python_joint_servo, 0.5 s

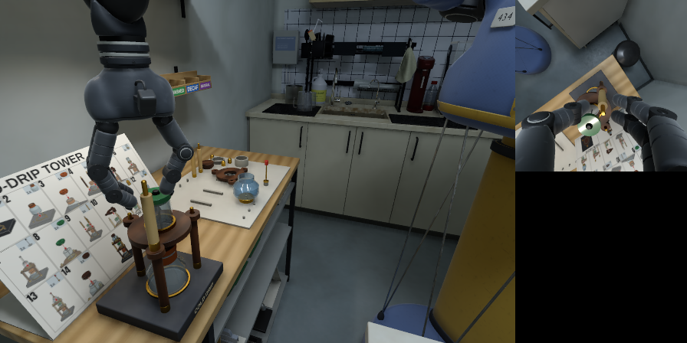R joints 103 -3 -120 56 -70 27 132, 952 107 294, 1 1 -100, 95 32 1, 36, tips 0 -30 176, 15 28 178, -15 28 178. Torso joints 841. Base. Camera 873 518 492, -21 -89 -40, -97 23 1
arm.servo_j([1.798, -0.051, -2.099, 0.980, -1.223, 0.475, 2.302])
arm.gripper.move(0.036)
arm.move_thumb(0.000, -0.030, 0.176)
arm.move_index(0.015, 0.028, 0.178)
arm.move_middle(-0.015, 0.028, 0.178)
torso.move(0.841)
base.move(0.000, 0.000, 0.000)

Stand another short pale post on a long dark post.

arm.servo_j([1.888, 0.083, -2.067, 1.150, -1.265, 0.472, 2.313])
arm.move_thumb(0.000, -0.031, 0.176)
